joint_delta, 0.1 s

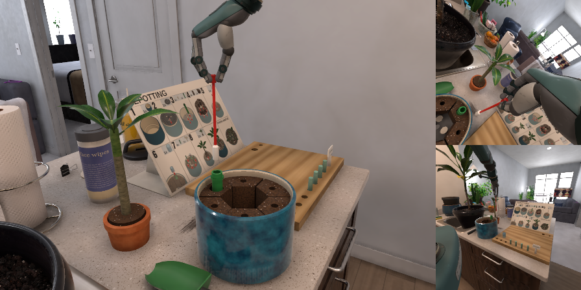R joints -47 21 92 30 0, 469 459 1263, 1 0 -100, 68 73 1, 4, tips 15 36 124, 24 54 125, 7 56 125. Torso joints 790. Base. Camera -84 759 1358, 82 -45 -36, -49 -87 -3

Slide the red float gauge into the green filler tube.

R463482511512504496t500503499i500499500m499498499 B500500500
